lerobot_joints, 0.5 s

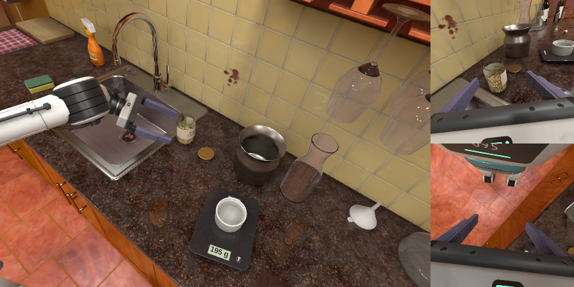R joints 132 4 -85 88 -48 97 -91, 300 54 304, 0 0 -100, 0 100 0, 128. L joints 103 32 118 96 137 98 -133, 420 659 83, 92 7 -37, 8 -100 0, 128. Torso joints 369. Camera 565 48 677, 3 69 -73, 99 9 12
{"right_j1.pos": 132.0, "right_j2.pos": 3.8, "right_j3.pos": -85.4, "right_j4.pos": 88.3, "right_j5.pos": -48.0, "right_j6.pos": 97.1, "right_j7.pos": -91.0, "right_grip.pos": 100, "left_j1.pos": 102.8, "left_j2.pos": 32.0, "left_j3.pos": 117.6, "left_j4.pos": 96.2, "left_j5.pos": 136.8, "left_j6.pos": 98.3, "left_j7.pos": -132.8, "left_grip.pos": 100, "t1.pos": 369.4}

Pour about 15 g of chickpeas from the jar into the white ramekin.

{"right_j1.pos": 132.0, "right_j2.pos": 3.8, "right_j3.pos": -85.4, "right_j4.pos": 88.3, "right_j5.pos": -48.0, "right_j6.pos": 97.1, "right_j7.pos": -91.1, "right_grip.pos": 100, "left_j1.pos": 98.1, "left_j2.pos": 34.6, "left_j3.pos": 123.2, "left_j4.pos": 85.3, "left_j5.pos": 139.2, "left_j6.pos": 91.2, "left_j7.pos": -130.5, "left_grip.pos": 100, "t1.pos": 369.4}
